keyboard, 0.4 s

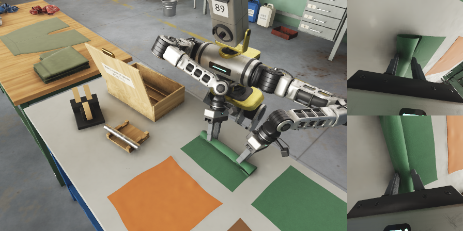R 161 754 731, -13 88 -45, -69 -41 -60, 33. L 263 754 617, -46 88 -6, -69 -40 -61, 33. Base. Camera 780, 0 66 76, 100 0 0

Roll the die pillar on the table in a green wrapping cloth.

R> f3 i4 l5 x3 L> a1 f2 s1 i4 l5 x3
